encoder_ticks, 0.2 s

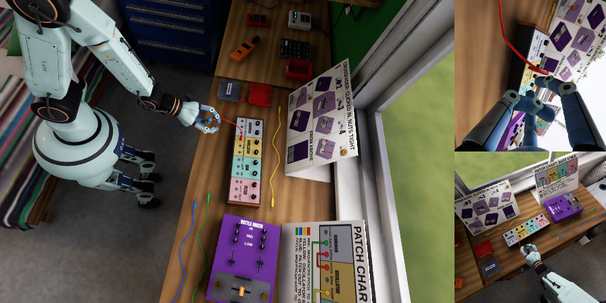R joints 3 13 144 10 -42 12, 481 -56 1009, 83 -16 -53, 45 -35 82, 26, tips 0 28 102, 15 9 146, -15 9 146. Torso joints 280. Base. Camera 434 -517 1759, 10 42 -90, 99 -10 6
2082,2191,3683,2160,1571,2190,26,0,28,102,15,9,146,-15,9,146,280,0,0,2048

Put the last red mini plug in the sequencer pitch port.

2051,2160,3642,2182,1696,2389,26,0,28,102,15,9,146,-15,9,146,280,0,0,2048
